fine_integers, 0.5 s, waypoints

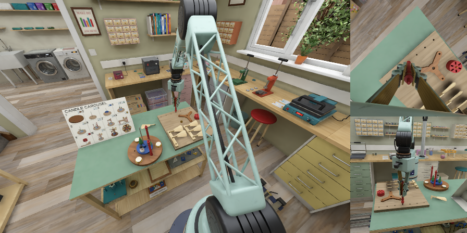R 889 -224 119, 1 0 -100, -77 -64 0, 15. Base. Camera 56 174 758, 69 -32 -65, -42 -91 0
88921,-22367,11903,-28454,13255,-73,1477,0,0,0

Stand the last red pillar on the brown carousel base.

85402,-14428,15061,-29484,10803,11,802,-1,-10,-2
